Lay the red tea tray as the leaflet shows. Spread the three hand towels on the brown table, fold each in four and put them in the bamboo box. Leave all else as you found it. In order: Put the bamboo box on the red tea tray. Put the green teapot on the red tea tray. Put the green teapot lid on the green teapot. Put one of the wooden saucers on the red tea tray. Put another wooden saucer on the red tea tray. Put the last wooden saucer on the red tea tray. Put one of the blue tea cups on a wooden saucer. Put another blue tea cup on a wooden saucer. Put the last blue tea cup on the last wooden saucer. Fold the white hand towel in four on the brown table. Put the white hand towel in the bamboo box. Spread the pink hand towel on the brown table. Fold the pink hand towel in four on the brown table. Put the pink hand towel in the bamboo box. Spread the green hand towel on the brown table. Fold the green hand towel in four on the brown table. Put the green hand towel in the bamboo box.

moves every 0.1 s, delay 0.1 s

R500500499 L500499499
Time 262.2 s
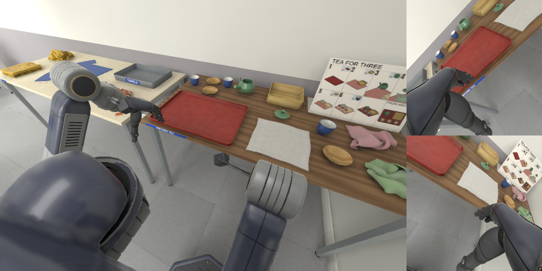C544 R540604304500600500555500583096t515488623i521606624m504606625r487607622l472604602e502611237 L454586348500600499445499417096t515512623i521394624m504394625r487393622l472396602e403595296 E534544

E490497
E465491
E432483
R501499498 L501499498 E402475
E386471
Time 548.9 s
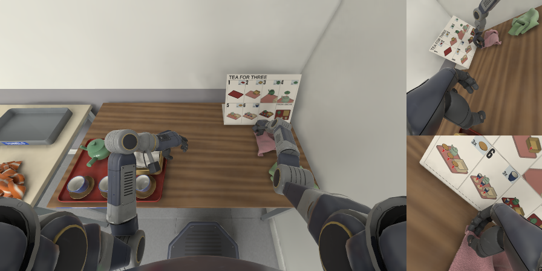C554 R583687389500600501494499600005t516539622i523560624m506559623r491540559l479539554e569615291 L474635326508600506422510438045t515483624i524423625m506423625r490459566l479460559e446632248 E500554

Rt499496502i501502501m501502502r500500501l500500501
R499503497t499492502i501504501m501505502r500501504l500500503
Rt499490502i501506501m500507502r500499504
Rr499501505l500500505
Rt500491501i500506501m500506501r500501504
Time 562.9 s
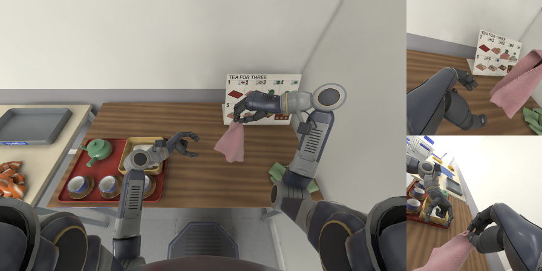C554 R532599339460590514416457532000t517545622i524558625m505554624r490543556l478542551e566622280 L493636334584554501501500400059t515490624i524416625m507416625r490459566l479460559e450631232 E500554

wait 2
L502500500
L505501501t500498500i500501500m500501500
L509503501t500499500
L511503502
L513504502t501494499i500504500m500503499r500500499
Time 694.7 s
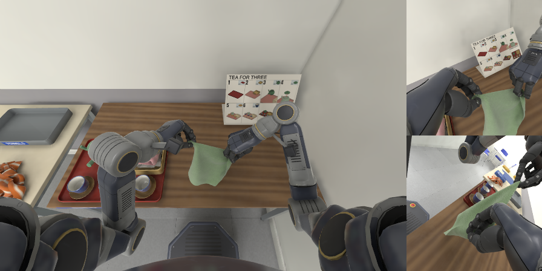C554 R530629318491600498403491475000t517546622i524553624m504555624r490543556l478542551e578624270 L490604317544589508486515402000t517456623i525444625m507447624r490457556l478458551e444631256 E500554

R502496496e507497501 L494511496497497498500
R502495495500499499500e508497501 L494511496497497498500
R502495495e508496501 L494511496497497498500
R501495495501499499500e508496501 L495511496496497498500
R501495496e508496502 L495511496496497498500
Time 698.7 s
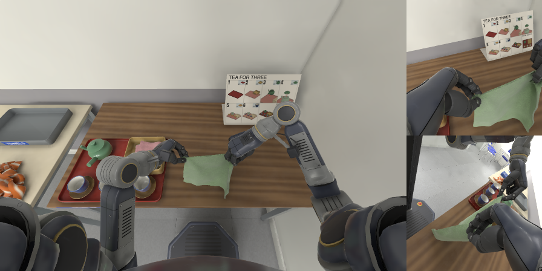C554 R531628315495600499405495470000t517546622i524553624m504555624r490543556l478542551e592616271 L483624314552585500501499400000t517456623i525444625m507447624r490457556l478458551e451630227 E500554

R495508507e501496506 L495509506
R494507509500499500500e499497508 L494508509
R493507511 L492508511
R492507513501499500500 L491508513
R491506514 L491507514
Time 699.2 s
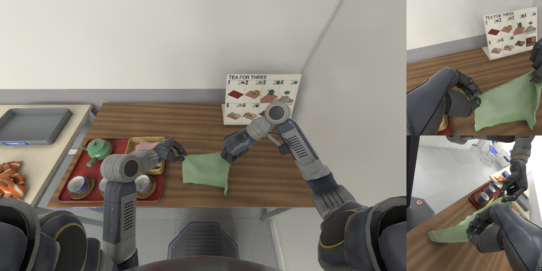C554 R528633320495600498405495469000t517546622i524553624m504555624r490543556l478542551e592614274 L480630319552585500501499400000t517456623i525444625m507447624r490457556l478458551e452630228 E500554

R492506515500499500500 L492508515
R493507514500499500500 L493509514
R493508514 L493510514
R494509513 L494510514500500501500
R495509513 L494511513499500501500
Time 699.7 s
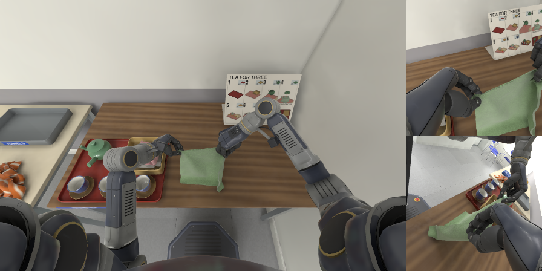C554 R524637328495600498406495467000t517546622i524553624m504555624r490543556l478542551e590612281 L476635327552585500501499400000t517456623i525444625m507447624r490457556l478458551e451631234 E500554

R495510514 L494511514499500501500
R495511514 L494512514499500501500
R495511515 L495513515499500501500
R495511515 L495513515499500501500
R496511514 L496514514499500501500
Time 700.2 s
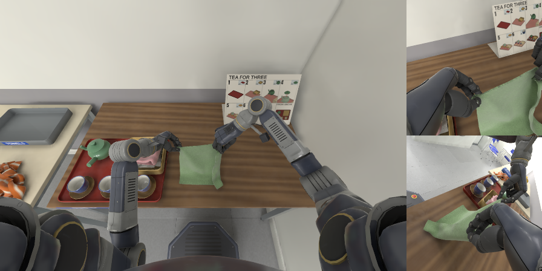C554 R522643335495600498406495467000t517546622i524553624m504555624r490543556l478542551e587610286 L473641334551586498501497400000t517456623i525444625m507447624r490457556l478458551e448632241 E500554

R497512514 L497514514499499501500
R498512514 L498513514
R498511514501502500500 L498513514499500501500
R499511514501503500500 L499514514
R499512513500504500500 L499514514499500501500
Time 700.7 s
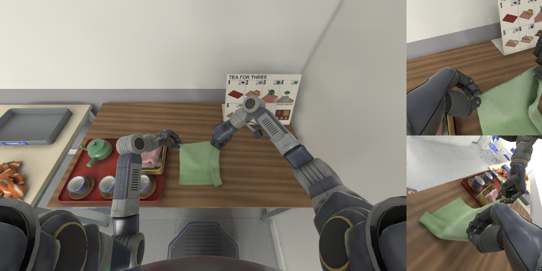C554 R520649344495600498406495468000t517546622i524553624m504555624r490543556l478542551e583608291 L471649343549587496501495400000t517456623i525444625m507447624r490457556l478458551e446632247 E500554

R499512513500504500500 L499515514499500501500
R499512514501504500500 L499515514499500501500
R499512514501504500500 L499515514499500501500
R499512514500504500500 L499515514499500501500
R499511514500503500500 L500515513499500501500
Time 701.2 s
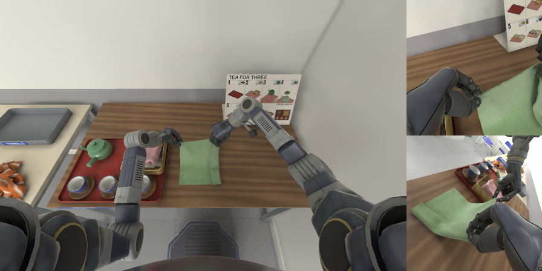C554 R519656352495600499403495474000t517546622i524553624m504555624r490543556l478542551e579607295 L471657351548588493501492400000t517456623i525444625m507447624r490457556l478458551e444631253 E500554

R500511514501504500500 L500514514499499501500
R500511514501505500500 L500515514
R500511514500505500500 L500515514500500501500
R500511514500507500500 L500514515500500501500
R500511514501508500500 L500514515500500501500
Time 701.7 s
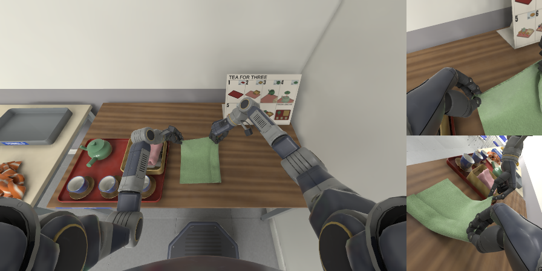C554 R519664361495600499402495483000t517546622i524553624m504555624r490543556l478542551e574605299 L471667360546588491501490401000t517456623i525444625m507447624r490457556l478458551e442630261 E500554

R500510515501509500500 L500514515500500501500
R500509515501510500500 L500514515
R499509515500510500500t501520490 L500514515501500502500
R500509514500509500500 L500514514
R500508512501508500500 L500512513
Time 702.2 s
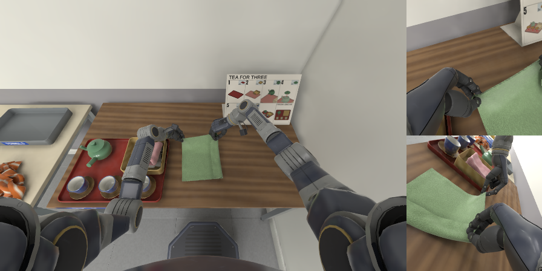C554 R519670370495600500400495500000t517546622i524552624m504556624r490543556l478542551e569604302 L471675369544589491501489401000t517456623i525444625m507447624r490457556l478458551e441628269 E500554

R500506510501507500500 L500510511
R500503507500505500500 L500507507
R500502504500503500500 L500504504500500501500
hold
R500499499
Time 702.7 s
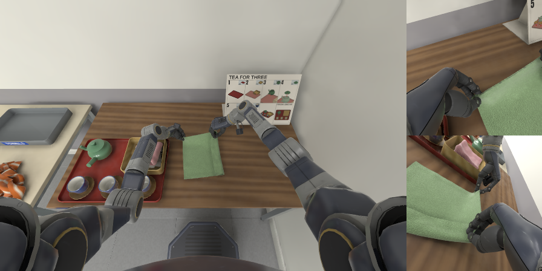C554 R519673375495600500401495511000t517546622i524552624m504556625r490543556l478542551e565602304 L471680374544590491501490401000t517456623i525444625m507447624r490457556l478458551e441625275 E500554

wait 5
R501499498
hold
hold
hold
R500495497
R499491496
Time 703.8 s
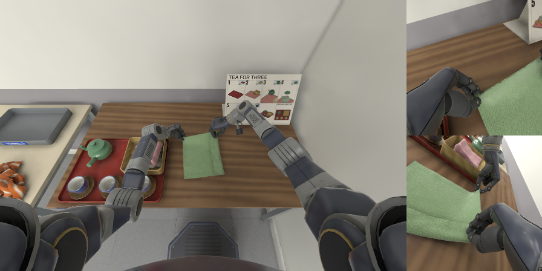C554 R519673375495600501401495511000t517546622i524552624m504556625r490543556l478542551e565602304 L471680374543590491501490401000t517456623i525444625m507447624r490457556l478458551e441625275 E500554

R499490496t500513494i498494498m501492496r500499502l500499501
R499492496t499499500i499502500m502499499r500499503l501498505
R501494497t498484502i501511501m502509500r500498508
R502495497t497488503i500506501m502504501r500498507l501499506
R503495498t497479502i500513501m502512501
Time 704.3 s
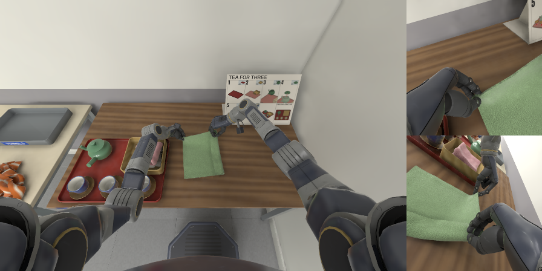C554 R519670374495600501401495511000t517542623i524556624m505558625r490542560l478540555e568603302 L471680374543590491501490401000t517456623i525444625m507447624r490457556l478458551e441625275 E500554

R504495498t499493501i499507501m501506501r500499503l500499503
R506494498t500490499i499515499m501513499
R507493496t501500499i499507499m500505499l500500501
R507491495t500492500i499513499m500511499
R508490495t500494500m500508499e511498498
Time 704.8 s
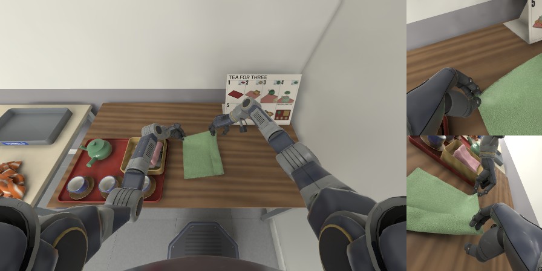C554 R522667373495600501401495511034t515525624i523573625m507574625r490540566l478539560e571603301 L471680374543590491501490401000t517456623i525444625m507447624r490457556l478458551e441625275 E500554

R506492496500502500500i500508500
R504496497500505500500m500502500
R503498496499508500500i500501500m500499500
R504497495499510500500t500503500i500502500m500502500
R505496494500512500500t501512499i500495501m500496500r500500498l501500499
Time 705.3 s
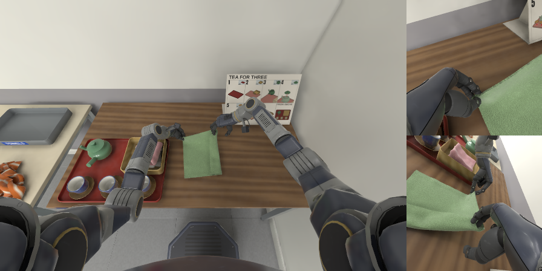C554 R524664372495600501402495518048t515519624i523581625m507582625r490540566l478539560e576605298 L471680374543590491501490401000t517456623i525444625m507447624r490457556l478458551e441625275 E500554

R506496494500513500500t500498501m500496501r500501500l501500500
R506495494499513500500t500495500
R505495494499513500500m500496500r500500501
R505496494499513500500
R505496494499513500500
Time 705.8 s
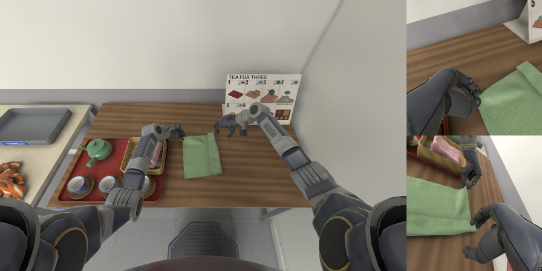C554 R527662369495600501410495543044t515518624i523576626m506578625r490540566l479539560e582611289 L471680374543590491501490401000t517456623i525444625m507447624r490457556l478458551e441625275 E500554

R505496494499513500500t500499500
R505496494499513500500i500501500
R505496494499513500500
R505496494500513500500m500501500
R505496494500513500500t500499500e502505488
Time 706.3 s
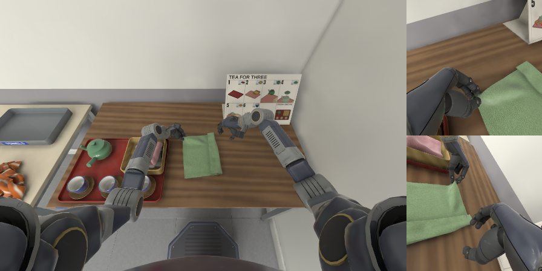C554 R530660367495600500423496564045t515517624i523577626m506577625r490540566l479539560e583615281 L471680374543590491501490401000t517456623i525444625m507447624r490457556l478458551e441625275 E500554

R505496494499513500500
R506496494499513500500
R505497494499513500500i500501500
R505496494499513500500
R505496494499513500500t500499500m500501500
